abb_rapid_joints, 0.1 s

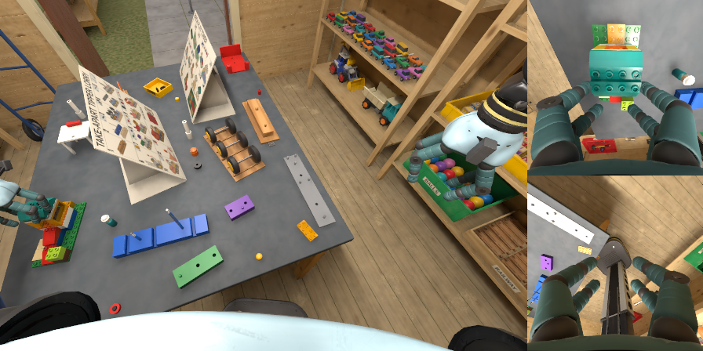R joints 108 78 -93 124 -74 101 -10, 363 -290 1127, -7 4 -100, -54 -84 0, 46, tips 19 -31 131, 19 31 131, -19 31 131, -19 -31 131. L joints 55 92 -80 71 -81 73 -99, 313 646 924, -10 -2 -99, 25 -97 -1, 59, tips 18 38 131, 19 -37 131, -19 -25 130, -19 26 130. Torso joints 776. Base. Head 4 56. Camera 123 6 1464, 56 4 -83, 7 -100 0
T_ROB_R: MoveAbsJ [108.3,78.0,-93.2,123.8,-74.0,100.7,-9.8], vmax, fine, tool0;
T_ROB_R: g_MoveTo 45.9;
T_ROB_R: Set_thumb [18.6,-31.2,130.9];
T_ROB_R: Set_index [18.6,30.9,131.0];
T_ROB_R: Set_middle [-18.6,30.8,130.8];
T_ROB_R: Set_ring [-18.6,-30.6,131.2];
T_ROB_L: MoveAbsJ [55.3,92.3,-80.4,70.7,-81.3,72.5,-98.5], vmax, fine, tool0;
T_ROB_L: g_MoveTo 59.2;
T_ROB_L: Set_thumb [18.4,38.2,131.0];
T_ROB_L: Set_index [18.6,-37.2,131.3];
T_ROB_L: Set_middle [-18.6,-25.4,130.1];
T_ROB_L: Set_ring [-18.6,26.4,130.2];
Set_torso [775.6];
Set_base [0.0,0.0,0.0];
Set_head [4.1,56.0];

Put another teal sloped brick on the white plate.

T_ROB_R: g_MoveTo 45.8;
T_ROB_R: Set_thumb [18.6,-31.2,130.6];
T_ROB_R: Set_index [18.6,30.9,130.9];
T_ROB_R: Set_middle [-18.6,31.0,130.7];
T_ROB_R: Set_ring [-18.6,-30.8,130.4];
T_ROB_L: MoveAbsJ [55.1,92.0,-80.6,70.4,-81.2,72.1,-98.6], vmax, fine, tool0;
T_ROB_L: g_MoveTo 44.6;
T_ROB_L: Set_thumb [18.4,33.3,130.6];
T_ROB_L: Set_index [18.6,-30.7,131.3];
T_ROB_L: Set_middle [-18.6,-29.1,130.9];
T_ROB_L: Set_ring [-18.6,30.1,131.1];
